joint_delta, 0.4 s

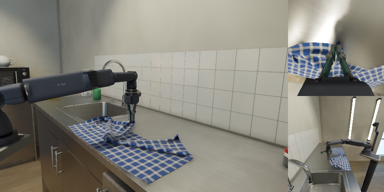R joints -34 80 75 38 -73 89 -4, 484 473 952, 0 0 -100, 96 -26 0, 3. Camera 641 -544 1247, -9 98 -17, 100 9 2

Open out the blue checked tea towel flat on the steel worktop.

R490492535493478518479502
